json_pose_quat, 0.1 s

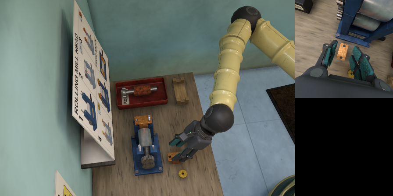R 623 -438 84, 48 -16 -86, -33 -94 -1, 47. Camera 898 -49 1143, -22 -51 -84, -89 45 -4
{"arm": {"position": [0.623, -0.438, 0.084], "rotation": [0.042, 0.951, -0.164, 0.258], "gripper": 0.047}}

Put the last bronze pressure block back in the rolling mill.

{"arm": {"position": [0.624, -0.438, 0.063]}}
